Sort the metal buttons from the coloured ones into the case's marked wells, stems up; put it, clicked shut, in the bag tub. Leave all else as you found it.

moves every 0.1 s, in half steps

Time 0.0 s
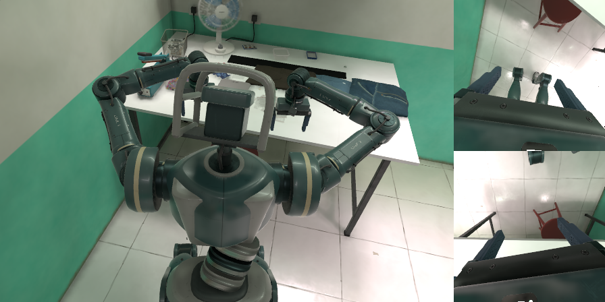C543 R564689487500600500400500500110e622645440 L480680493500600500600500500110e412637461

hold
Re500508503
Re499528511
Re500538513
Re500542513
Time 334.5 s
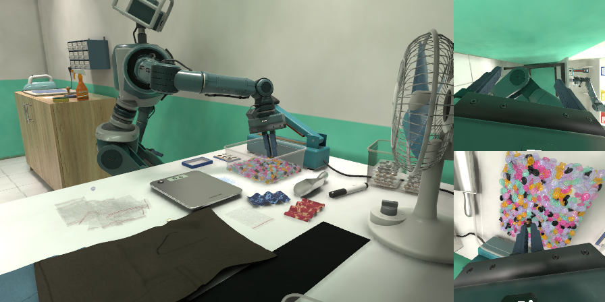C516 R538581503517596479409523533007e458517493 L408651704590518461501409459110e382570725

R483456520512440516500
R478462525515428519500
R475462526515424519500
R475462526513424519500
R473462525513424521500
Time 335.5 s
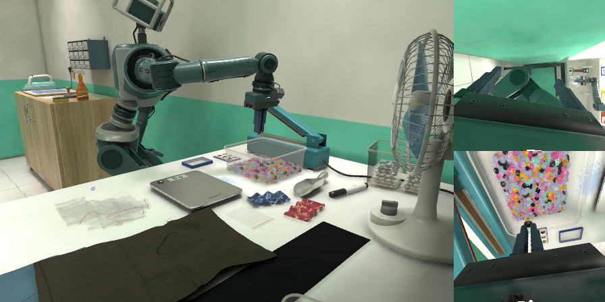C516 R528563514493599508426500433007e458515493 L408651704590518461501409459110e382570725

hold
hold
hold
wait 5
R497524482503500503500
R495548467506500506500
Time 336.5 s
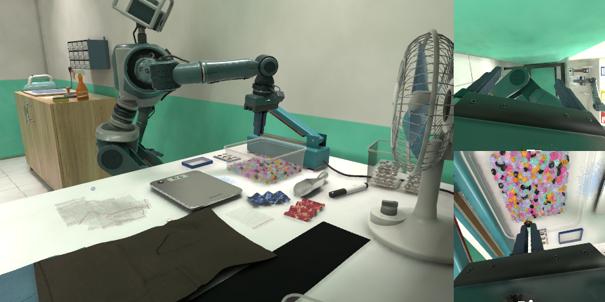C516 R527566511491599509426500433007e458515493 L408651704590518461501409459110e382570725

R493560460508500507500
R493558462508500507500
R493558462508500507500
R495556467506500506500e510506503
R496546478e508502502
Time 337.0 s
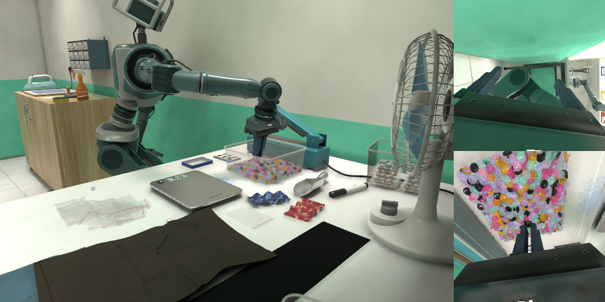C516 R525582502485598516426500433007e459517493 L408651704590518461501409459110e382570725

R499532491e506502502
R499516498500500500500
R500502500500500500519
hold
hold
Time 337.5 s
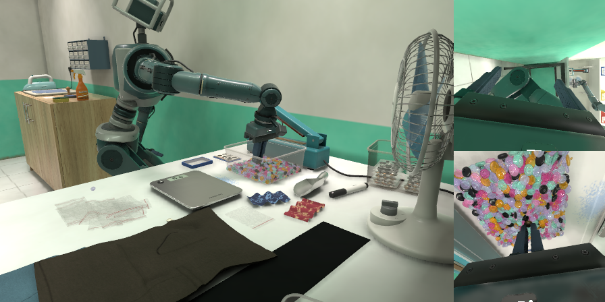C516 R525584501485598516426500433007e459518493 L408651704590518461501409459110e382570725

hold
hold
hold
hold
hold
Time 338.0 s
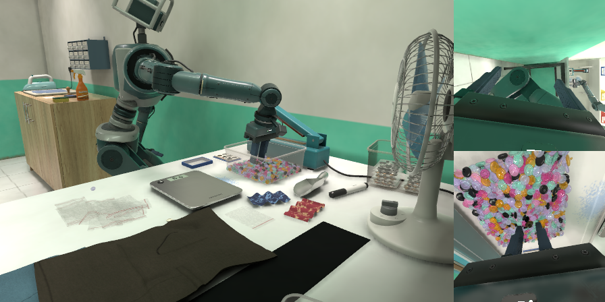C516 R525584501485598516426500433026e459518493 L408651704590518461501409459110e382570725

hold
R500496500
R500494500
hold
hold
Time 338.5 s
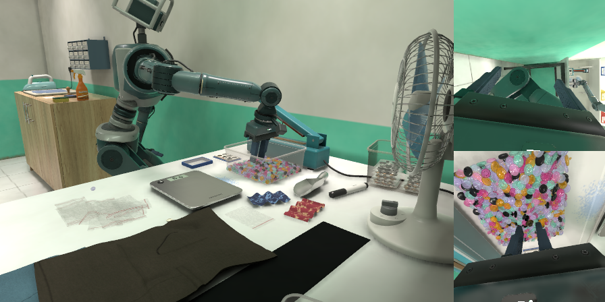C516 R525583501485598516426500433026e459518493 L408651704590518461501409459110e382570725

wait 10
R500496500
R500492500501500496487
R497498495505504470500
R494504492508506446500
R493508496506506458500
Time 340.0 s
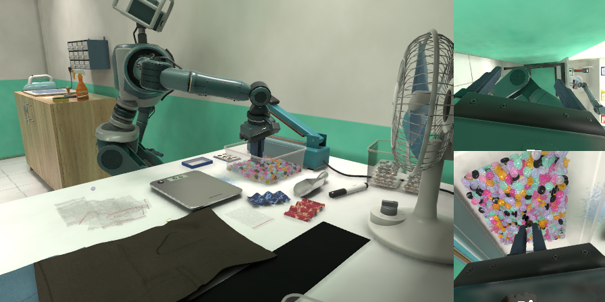C516 R525583500505598519426517435013e448514489 L408651704590518461501409459110e382570725

R499510504
R503512505501500498500
R502510501500500500487
R500506500
hold
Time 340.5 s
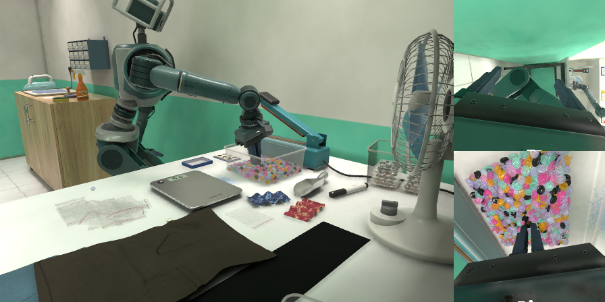C516 R525585501512597521427523436008e445513489 L407651704590518461501409459110e382570725

hold
R500498500
R498478499
R497454503499500502500
R490438512493498508500
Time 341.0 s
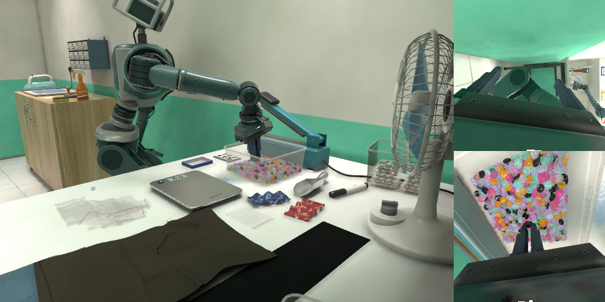C516 R525582501512597520427523436007e444513488 L408651704590518461501409459110e382570725

R484430518488498519500
R478424523484498526500
R476424524482496526500
R483452516488498517500
R494482506
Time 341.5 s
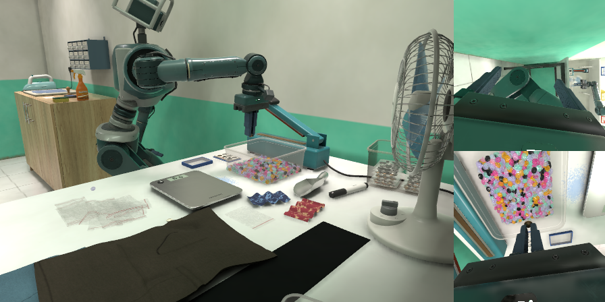C516 R519563506494600508426501433007e449513489 L408651704590518461501409459110e382570725

R500500500
R500502500500500500500
hold
hold
hold
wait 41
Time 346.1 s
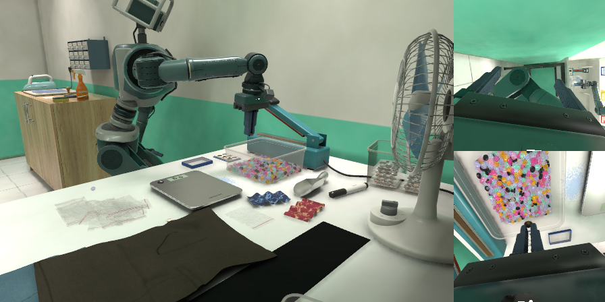C516 R519563506493599508426500433007e449513490 L408651704590518461501409459110e382570725

R472504536497500497500
R445510571492500493500
R432512586490500491500
R435516585492502493500
R438532579494502494500
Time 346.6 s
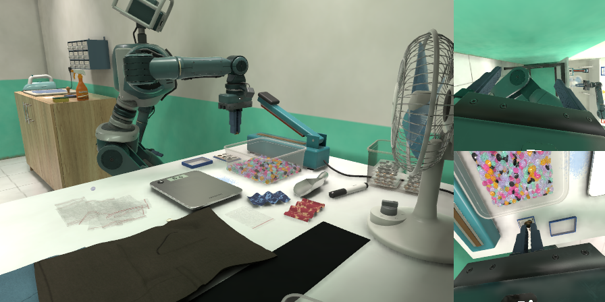C516 R507565523499600501426500433007e440510488 L408651704590518461501409459110e382570725

R442550574495500494500
R451576566
R458592554500500500500
R472580536
R487552517
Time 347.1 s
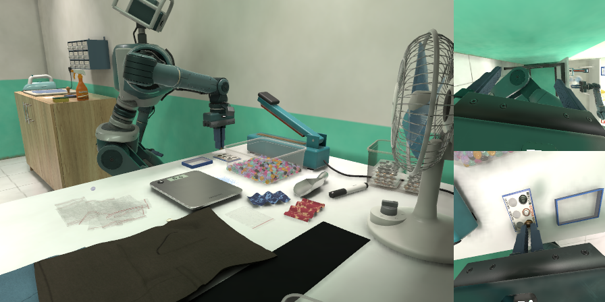C516 R494584538501600499426500433007e442511488 L408651704590518461501409459110e382570725

R496526505
hold
hold
hold
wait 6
R499502502
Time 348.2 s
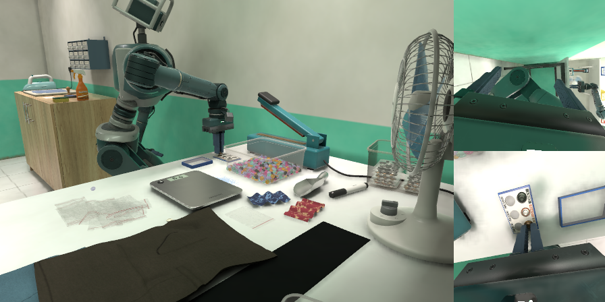C516 R494588539501600499426500433007e442512488 L408651704590518461501409459110e382570725

R498506501
R497508503
R499508504
R497506503
R497504503501500502500
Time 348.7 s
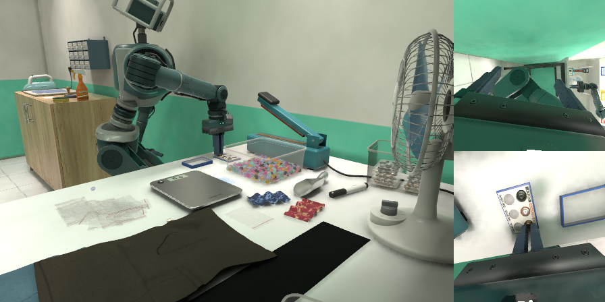C516 R493589540501600499426500433007e443512488 L408651704590518461501409459110e382570725

R498502501513500512500
R500500500525500522500
R502502499523500520500
R502504499515500511500
hold
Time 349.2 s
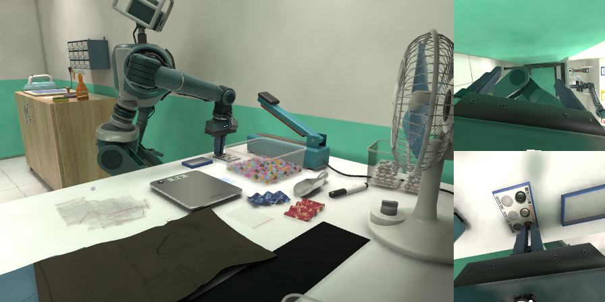C516 R493589540489599513426500433007e443512488 L408651704590518461501409459110e382570725

R501502498501500502500
hold
hold
hold
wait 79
R500502500500500500510
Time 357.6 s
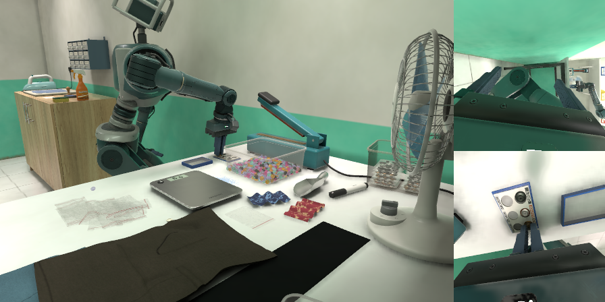C516 R493589540487598514426500433007e444512488 L408651704590518461501409459110e382570725

R500502500500500500506
hold
hold
R499494498
R497458495
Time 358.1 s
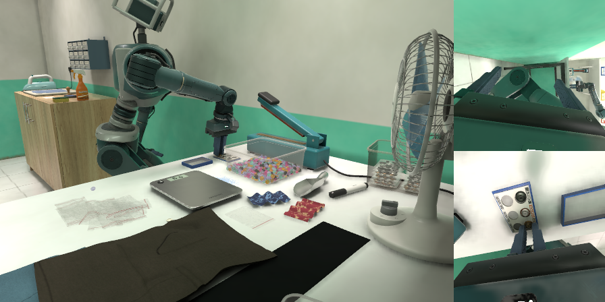C516 R493589540487598514426500433013e443512488 L408651704590518461501409459110e382570725

R493426488
R479430464
R464456439
R454478419
R448488411
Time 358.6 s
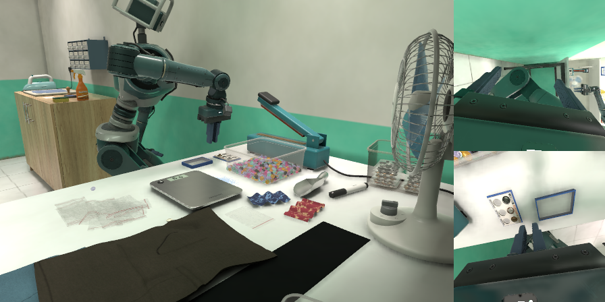C516 R487575528487598514426500433013e428504487 L408651704590518461501409459110e382570725

R447492407e413470511
R444492408e418476515
R442494409e425478519
R438496414500502500513e428478522
R436500422498504499500e436482524
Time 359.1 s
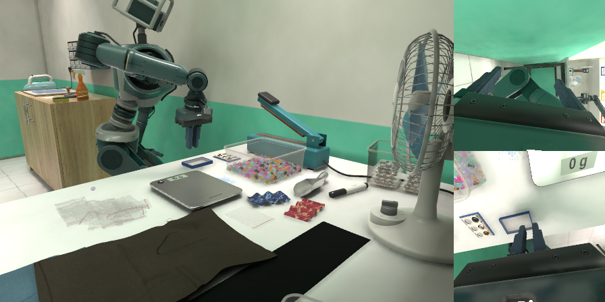C516 R471573503488598515425501434018e406497491 L408651704590518461501409459110e382570725

R431502425496510499500e439480528
R425504429494520500500e438480531
R422506434492530498500e437486535
R418510440490536497500e433490540
R418510446490536497500e440492540
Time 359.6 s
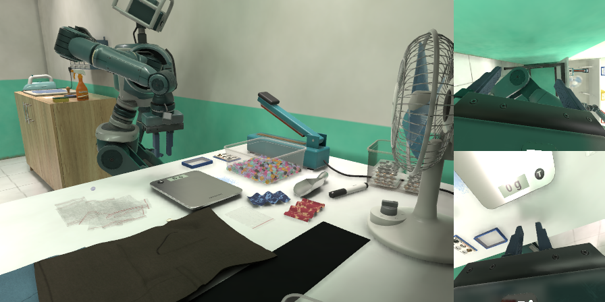C516 R451574485492599511413499451026e389493500 L408651704590518461501409459110e382570725

R431510460494528498500e457492533
R446508471496522499500e472490525
R455508476496518499500e498456520
R451508475496518499500e540400519
R439510467494524500500e570380517
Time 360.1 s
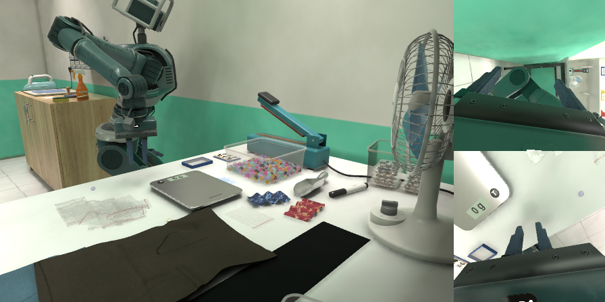C516 R436577476496600509404499470026e385482507 L407651704590518461501409459110e382570725

R425510456492530500500e566408516
R415512451490534497500e541450510
R411514450490536497500e515480505
R425530458492530498500e509504490
R447550469494520498500e516520476
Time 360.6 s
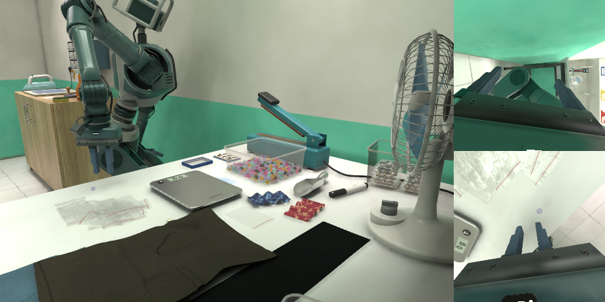C516 R414581464500600501400500500026e395470509 L408651704590518461501409459110e382570725

R472542483496512499500e515518477
R489518495
hold
hold
hold
hold
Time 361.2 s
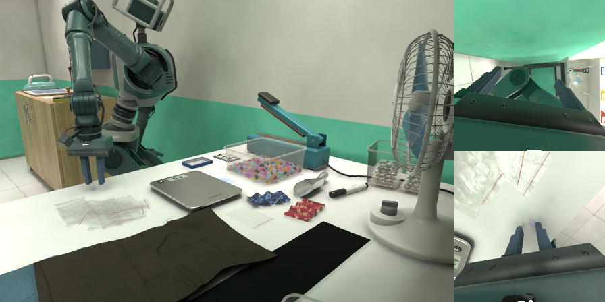C516 R410586461500600500400500505026e397472506 L408651704590518461501409459110e382570725

hold
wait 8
R495514496
R491528495
R493528496
R498518499
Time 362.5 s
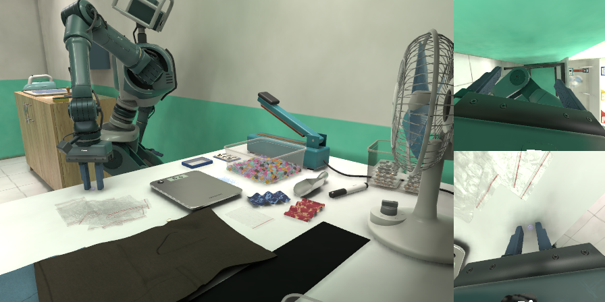C516 R409591461500600500400500505026e397475504 L408651704590518461501409459110e382570725

R500508500
hold
hold
hold
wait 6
R500504500501500498497
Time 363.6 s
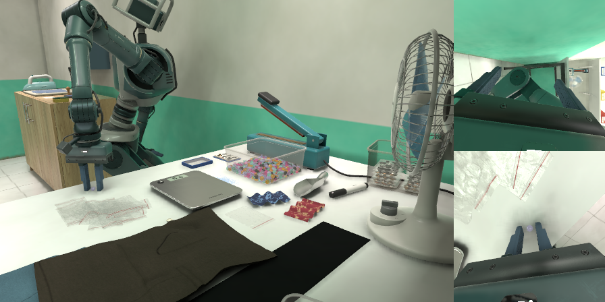C516 R409591461500600499400500505026e397476503 L408651704590518461501409459110e382570724

R500502500
R502502501501500498497
hold
R504502501500500500497
hold
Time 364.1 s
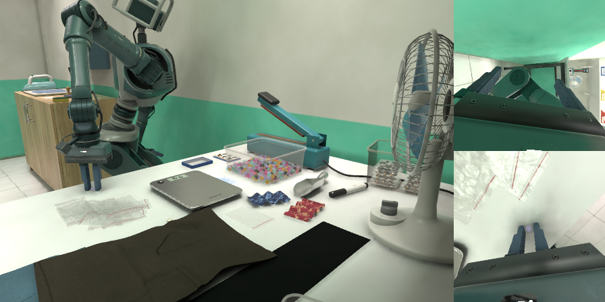C516 R409591461500600499400500505019e397476504 L407651704590518461501409459110e382570725

R504502501501498498497
hold
R502502499500500500497
hold
R502502499501500498497
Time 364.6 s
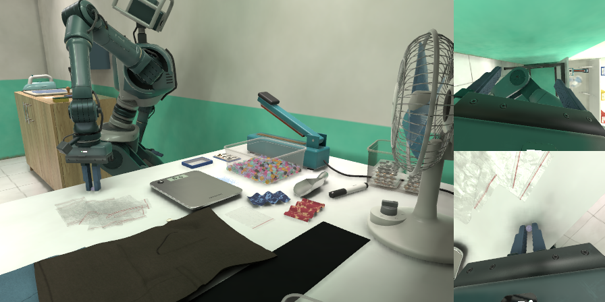C516 R409591461499600500400499505011e397475504 L408651704590518461501409459110e382570725

R502502501501500498500
R502502501500500500497
hold
hold
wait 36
R502500501
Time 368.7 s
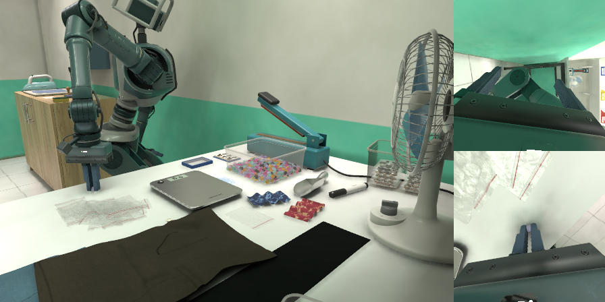C516 R409591461499600500400499505009e397475504 L408651704590518461501409459110e382570725

R502490501
R500476500
R498454499
R498442499e507462525
R500458500e509472517
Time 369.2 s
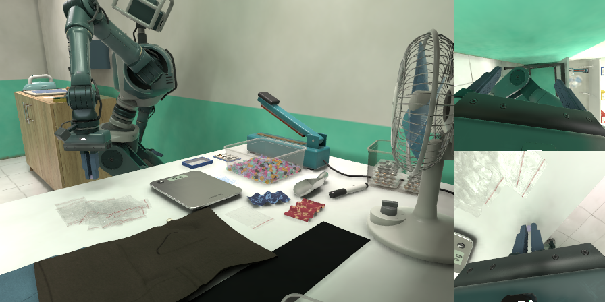C516 R409582461500600500400500505009e397470507 L407651704590518461501409459110e382570725

Re505490506
hold
hold
hold
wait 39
R510470503e519474512
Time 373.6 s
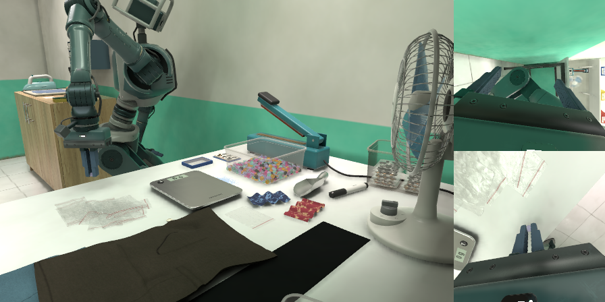C516 R409580461500600500400500505009e398468508 L408651704590518461501409459110e382570725

R526444510e542452521
R562446523e569446519
R595468533e578456513
R606484536e570470509
R604486536e562476510
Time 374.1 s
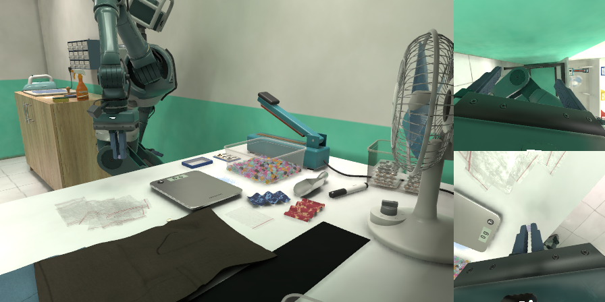C516 R427570467499600499400499505009e415457513 L408651704590518461501409459110e382570725

R602486535e559480512
R604486536
R605488534
R607488535e551492509
R607490535e551496509
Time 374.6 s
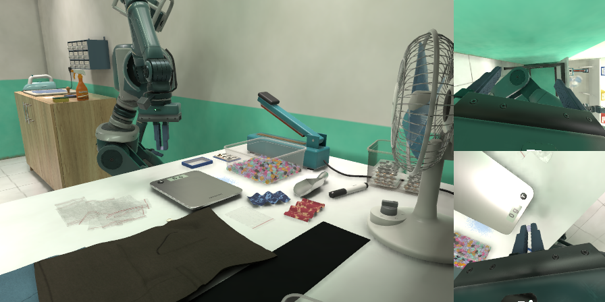C516 R455567477499600500400499505009e431452516 L408651704590518461501409459110e382570725

R605490534501498498500
R605492532501486498500
R603492531501472498500
R604494530500462500500e529518486
R604496530500458500500e514530467
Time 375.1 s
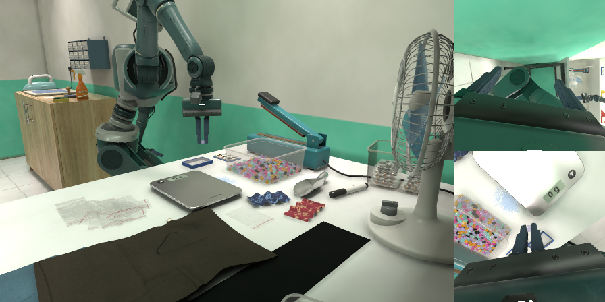C516 R487565487499600500401499483009e444454517 L408651704590518461501409459110e382570725

R603498527501456498500e519534464
R604498528501456498500e537534476
R606500530500456500500
R606500530500456500500
R601506526501456498500
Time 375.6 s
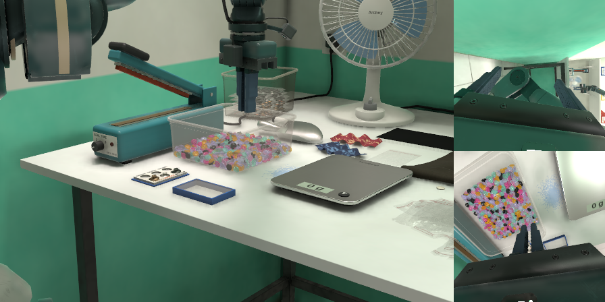C517 R511568549500600499565499424008e502467488 L316655418527518594541409506110e299574390

R466516588502460501497
R477548558502476501500
R487578529
R496586509502498501500
R501572503
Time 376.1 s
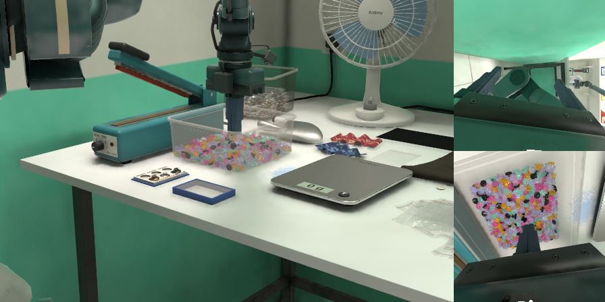C517 R507584560500600499576500435000e502480501 L316655418527518594541409506110e299574390

R500542500
hold
hold
hold
hold
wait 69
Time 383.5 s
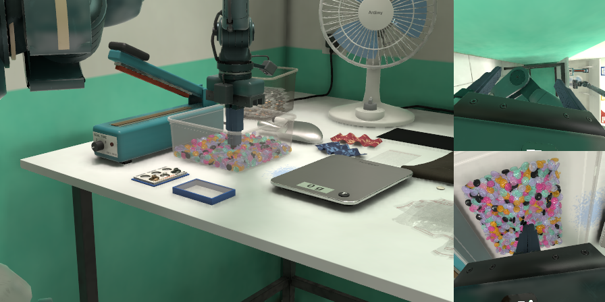C517 R507588560500600500576500435000e503483503 L316655418527518594541409506110e299574390

R497496501500500500509
R480470500
R462442496
R450434495
R441444494
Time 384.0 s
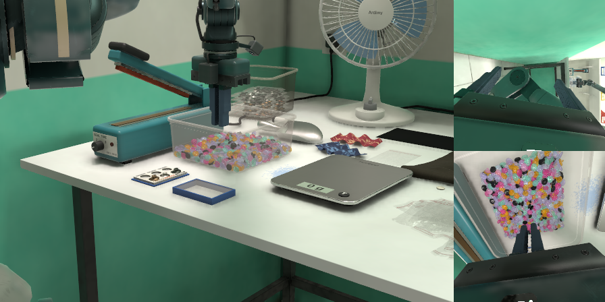C517 R498577559500600500576500435008e499475501 L316655418527518594541409506110e299574390

R433460494e478466490
R431472494e488482493
R454486495e497494497
Re501500498
hold
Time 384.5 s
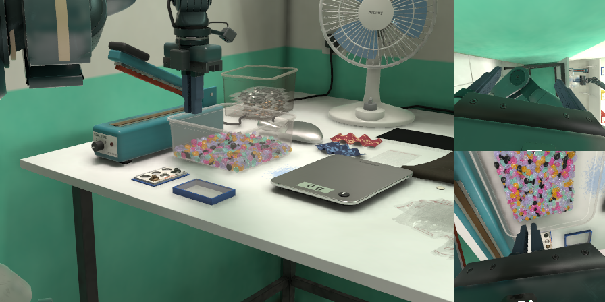C517 R487572558500600500576500435008e496470499 L316655418527518594541409506110e299574390

R500502500500500500500
hold
hold
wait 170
R500534500
R499566502
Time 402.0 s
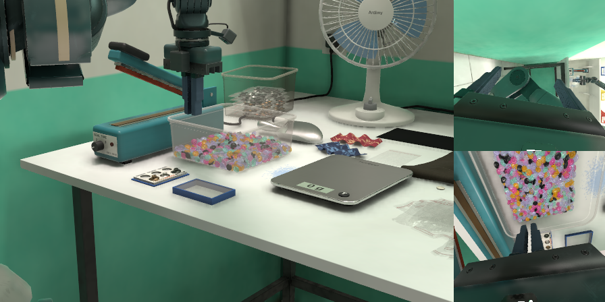C517 R487574558500600500576500435008e496472500 L316655418527518594541409506110e299574390

R500576500
R500562500
R500542500
R500528500
R500520500
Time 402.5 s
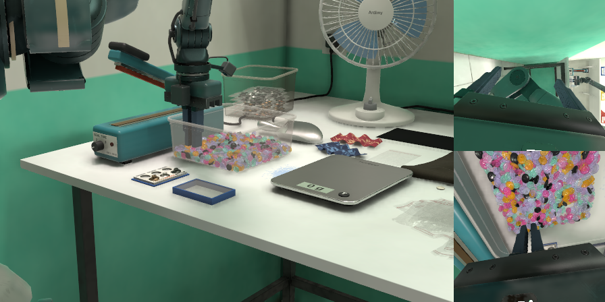C517 R487589558500600500576500435008e496479507 L316655418527518594541409506110e299574390

R500518500500500500504
R501514498
R503512499500500500503
R500510500
R497510503500500500503
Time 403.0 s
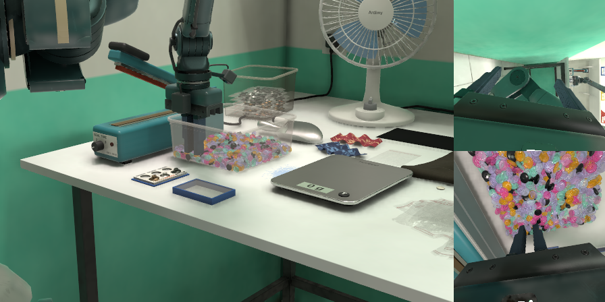C517 R487592558500600500576500435015e495481508 L316655418527518594541409506110e299574390

R498510499
R502510495
R502512496
R498512499
R498514499
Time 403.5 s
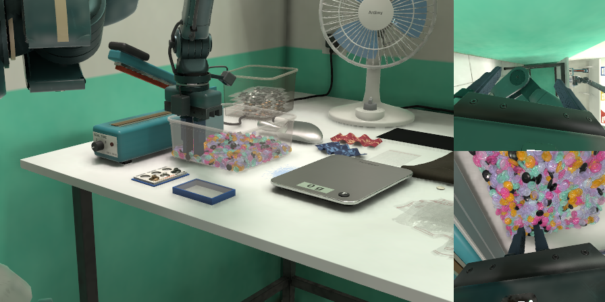C517 R487593558500600501576501435018e495482509 L316655418527518594541409506110e299574390

R502514496498500499482
hold
hold
hold
hold
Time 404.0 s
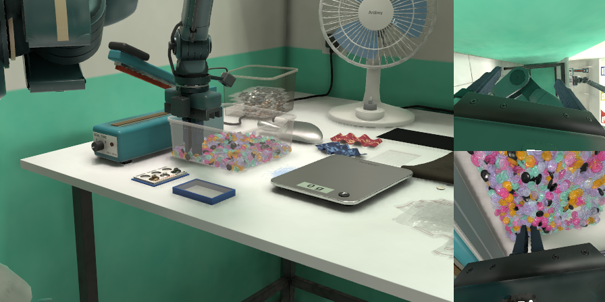C517 R487594558501600501576500435007e495482509 L316655418527518594541409506110e299574390

hold
hold
hold
hold
hold
